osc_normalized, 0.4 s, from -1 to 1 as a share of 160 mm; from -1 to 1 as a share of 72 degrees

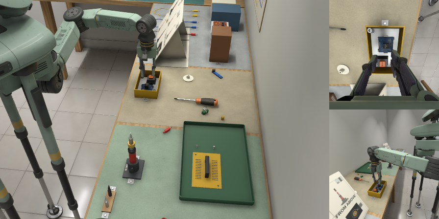R 644 -170 98, 0 0 -100, -56 83 0, 35. Base. Camera -290 -1069 1038, 56 48 -67, 65 -76 0

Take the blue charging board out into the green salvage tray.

[0.006, 0.013, -0.009, 0.000, 0.000, 0.000, 0.42, 0.000, 0.000, 0.000]
